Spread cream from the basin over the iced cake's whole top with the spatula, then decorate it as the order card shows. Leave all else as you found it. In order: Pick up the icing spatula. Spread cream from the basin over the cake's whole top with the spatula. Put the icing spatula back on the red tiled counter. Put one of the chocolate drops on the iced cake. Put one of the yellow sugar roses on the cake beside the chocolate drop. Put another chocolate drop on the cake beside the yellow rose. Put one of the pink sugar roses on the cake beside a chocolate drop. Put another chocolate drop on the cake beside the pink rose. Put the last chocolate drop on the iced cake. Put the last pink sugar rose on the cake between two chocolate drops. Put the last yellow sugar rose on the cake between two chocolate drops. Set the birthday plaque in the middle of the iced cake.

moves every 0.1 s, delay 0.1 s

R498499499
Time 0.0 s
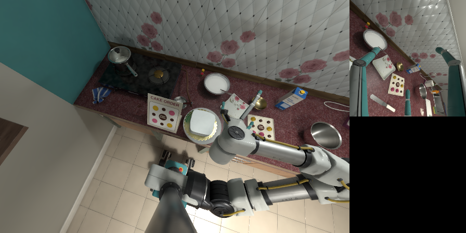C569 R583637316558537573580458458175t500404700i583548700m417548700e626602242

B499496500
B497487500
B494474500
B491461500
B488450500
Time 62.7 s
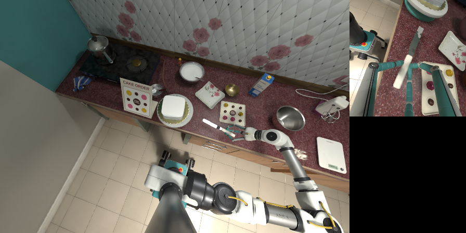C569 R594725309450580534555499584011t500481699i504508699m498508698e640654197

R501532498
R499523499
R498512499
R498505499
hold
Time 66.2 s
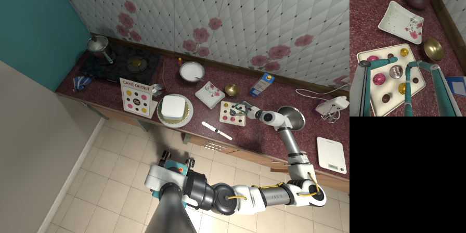C569 R620724360476575561589492544026t500460699i507504700m493505699e642661227

R509505519
R504502510501504499500
hold
hold
R499499500
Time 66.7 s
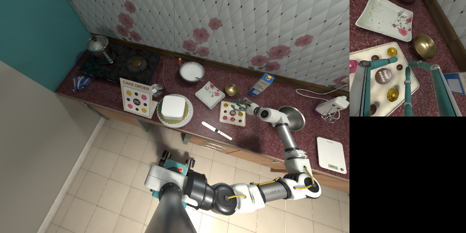C569 R623725366480574564592491538026t500460699i507504700m493505699e641662231

hold
hold
R500510499t500505500i495497500m504497500
R500520499500500499500
R500524499t500505500
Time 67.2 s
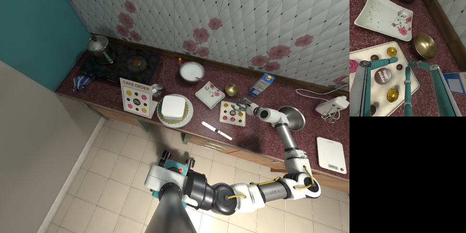C569 R623728366481574564592491538020t500464699i505503700m494503700e641663231

R500520500t500505500m504498500
R499511500t500505500
Rt500505500
Rt500505500
Rt500505500
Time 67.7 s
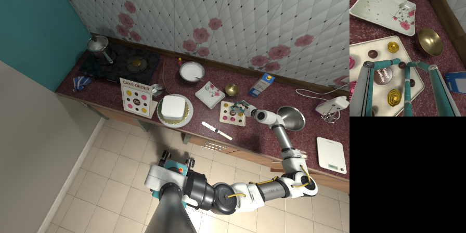C569 R623734366481575564592491538014t500470699i505502701m495502701e641664231

Rt500501500i496499499m504499499
Rt500504499i491496496m509495496
Rt500507498i487494494m513493494
Ri487494494
Rt500507498i487495495m514493494
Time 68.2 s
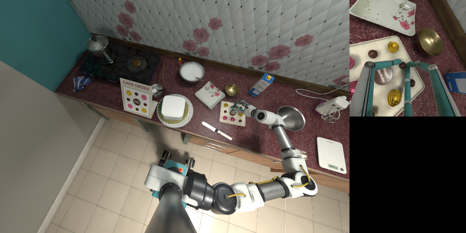C569 R623734366481575564592491538011t500473699i504498699m496502700e641665231

hold
R499492499m513492495
R499482499
R493468499
R482456498501499500500m513492494
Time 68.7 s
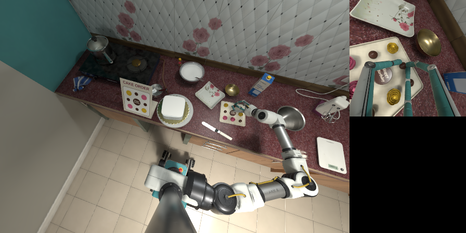C569 R623729366481574564592490538010t500474698i503498699m496503701e641663231

R464452497500497500500e501484501
R445456496500495500500e501483503
R431461495500494500500
R423466495500493500500
R421466495500493500500
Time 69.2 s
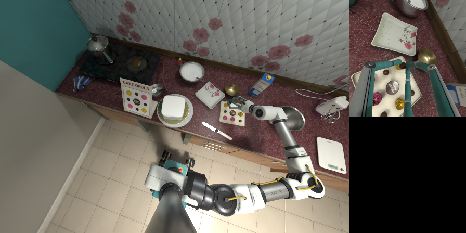C569 R602713365477574563589490544010t500474698i503498699m496503701e641657233

R420466494499493500500
R419467494499493500500
R418469494500493500500e493487532
R418472494500493500500e491485535
R418475494500493500500
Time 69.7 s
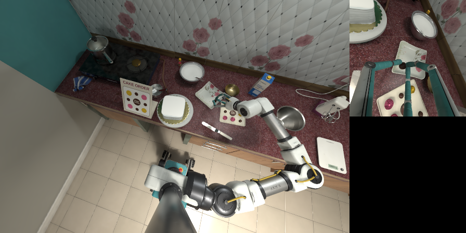C569 R569700362471574561585490552010t500474698i503498699m496503701e639652245

R416478494500492500500
R415482494500492500500
R415486494500492500500
R414489494500493500500e472487553
R414491494500493501500e468486553
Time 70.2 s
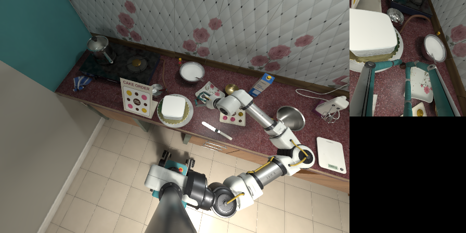C569 R535694360465574557579490561010t500474698i503498699m496503701e631647266

R414493493500493500500
R414495493500493500500
R414496493500493500500
R419499494500493500500
R430506495500494500500
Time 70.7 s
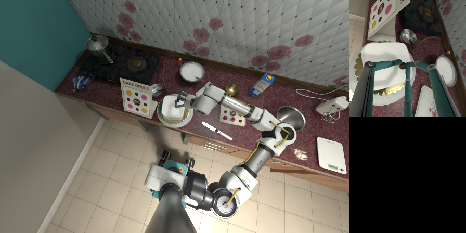C569 R501692357460575553573490568010t500474698i503498699m496503701e613641288

R448515495500495501500
R469524497e482510515
R486526497e493512506
R495522498e500511501
R498515498e501511500
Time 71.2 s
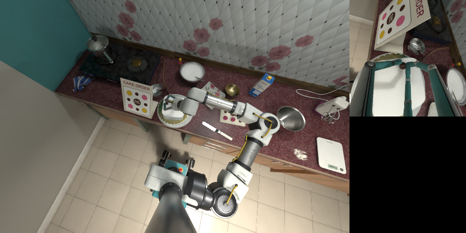C569 R488700356457574551570491571010t500474698i503498699m496503701e605644296

R499508499
hold
hold
hold
hold
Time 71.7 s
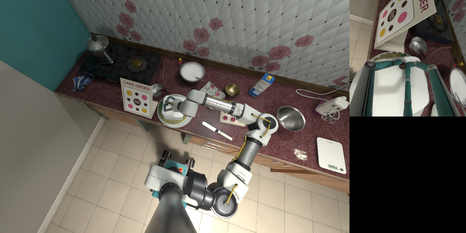C569 R488702356457574551570491571010t500474698i503498699m496503701e605646296

R498499500500500499500
Rt500492501i502505500m497501499
hold
Rt500491501i502505500m497501499
R499499499t500492501i503504501
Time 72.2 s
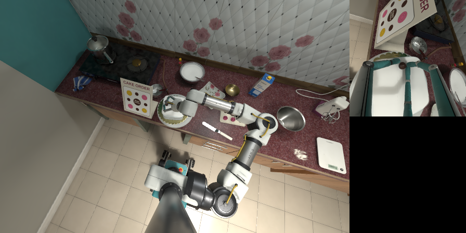C569 R488702356457574551570491571019t500466699i505502699m493504700e604645296

Rt500492501
Rt500493500
Rt500494500
Rt500495500
Rt500494500
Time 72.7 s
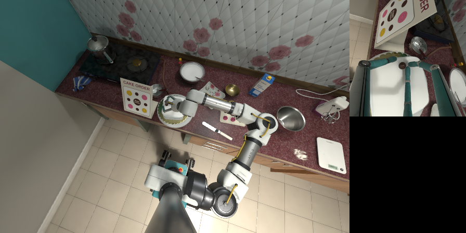C569 R488702356457574551570491571028t500455700i507504700m493504700e604645296

hold
hold
hold
hold
hold
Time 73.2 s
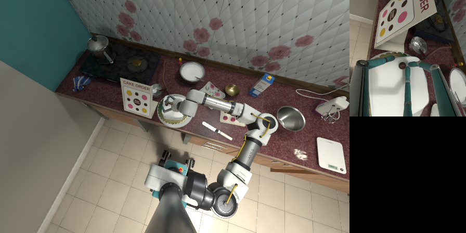C569 R488702356457574551570491571031t500451700i507504700m493504700e604645296

R499500499
hold
hold
R499487499
R501475500
